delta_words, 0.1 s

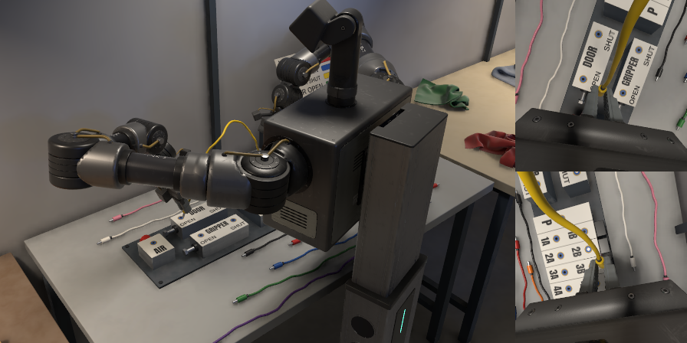R 30 880 1497, -30 93 -23, -62 0 79, 12. L -200 880 1233, 23 93 29, 72 4 -69, 12. Base. Camera 1002, 0 53 85, 100 0 0

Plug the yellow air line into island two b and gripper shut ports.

R right 19 up 4 near 10 tipnear 6 tipleft 8 close 12 L right 46 up 3 near 7 tipaway 7 ccw 1 tipright 8 close 12
